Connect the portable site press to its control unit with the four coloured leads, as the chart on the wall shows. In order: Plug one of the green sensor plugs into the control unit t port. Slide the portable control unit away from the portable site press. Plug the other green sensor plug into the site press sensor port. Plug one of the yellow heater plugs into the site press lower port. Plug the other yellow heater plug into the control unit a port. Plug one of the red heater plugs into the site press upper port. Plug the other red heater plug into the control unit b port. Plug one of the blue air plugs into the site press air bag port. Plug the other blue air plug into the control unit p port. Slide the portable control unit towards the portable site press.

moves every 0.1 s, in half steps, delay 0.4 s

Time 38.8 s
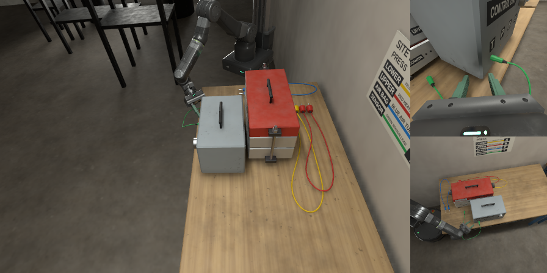C547 R474725494546550427415500447045e490625583

R504496487
R499492484
R497492480
R496492476
hold
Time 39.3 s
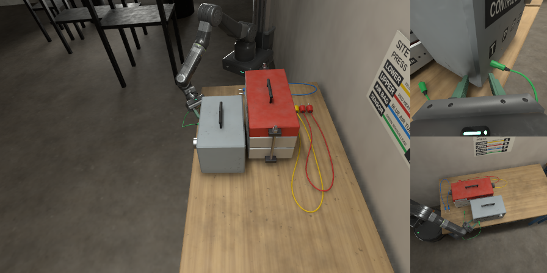C547 R477727489547550427416500446046e492627579

R498494476
hold
hold
R496494476
R492492477
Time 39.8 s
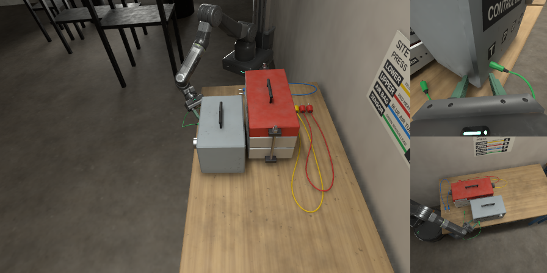C547 R476726489549551429417501444048e491628579

R488492476496510501507
R488492476
R489494473
R491494473
hold
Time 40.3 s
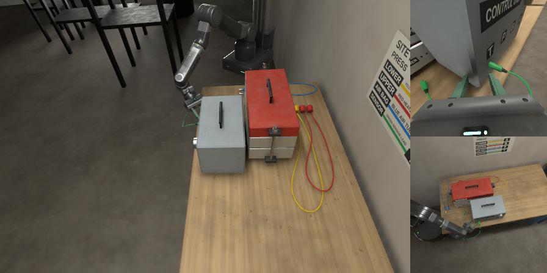C547 R475725489549551429417501444048e491628579

hold
hold
hold
hold
hold
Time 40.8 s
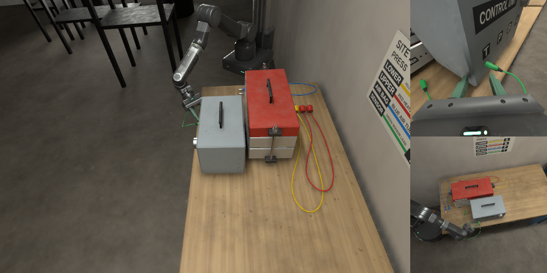C547 R473725489549551429418501443048e490629579

R499498472
R499498470
R499498468
hold
R498498466
hold
R498498464
R498498464496512501500
R498496462
hold
R499496460
